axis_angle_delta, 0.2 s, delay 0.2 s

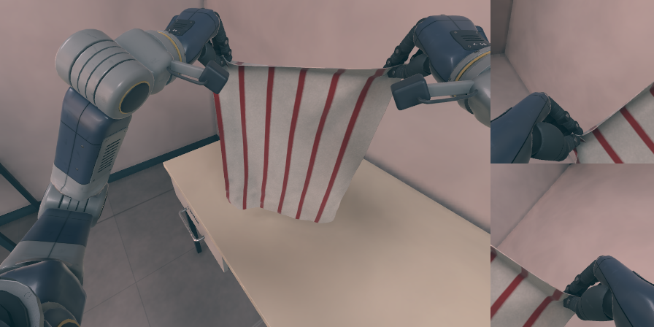R 542 -146 1339, 76 12 -64, 63 11 77, 0, tips 15 45 124, 22 51 126, 6 52 126, -12 47 122, -28 49 109. L 543 151 1337, 76 -14 -64, -63 11 -77, 0, tips 13 -43 123, 23 -51 126, 3 -52 128, -13 -47 121, -28 -49 109. Base. Head 12 42. Camera 114 16 1474, 73 16 -67, 21 -98 0

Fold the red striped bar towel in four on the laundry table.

right position: 0.2 -0.2 -0.2; rotation: 0.26 0.94 0.21 0.3; thumb: 0.6 3.9 -2.5; index: -0.4 -2.5 -1.3; middle: -0.2 -1.4 -0.7; ring: 0.0 0.0 0.0; little: 0.0 0.1 0.0
left position: 0.2 0.1 -0.1; rotation: 0.37 0.67 0.64 0.3; thumb: 0.7 -3.7 -2.3; index: -0.4 2.5 -1.3; middle: 0.3 1.6 -0.9; ring: 0.0 0.0 0.0; little: 0.0 -0.1 0.0
base: -3.0 -8.0 8.6
